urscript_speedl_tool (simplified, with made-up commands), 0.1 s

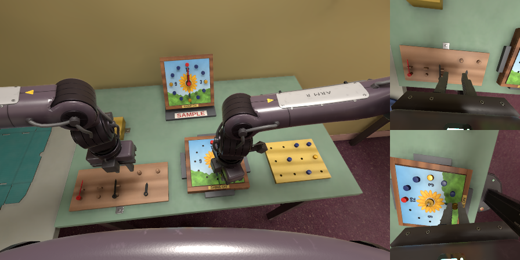R 91 585 221, 0 100 0, 31 0 -95, 13. L -216 547 226, 0 100 0, 99 0 10, 32. Base. Head 0 56. Camera 658, 0 83 56, 100 0 0

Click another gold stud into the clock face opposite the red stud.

right: speedl(in_tool([-0.038, -0.005, 0.060, 0.00, 0.00, 0.00]), a=5)
right: rq_move(255)
left: speedl(in_tool([0.000, 0.000, 0.000, 0.00, 0.00, 0.00]), a=5)
left: rq_move(181)
set_base([0.000, 0.000, 0.00])
set_head([0.00, 0.00])
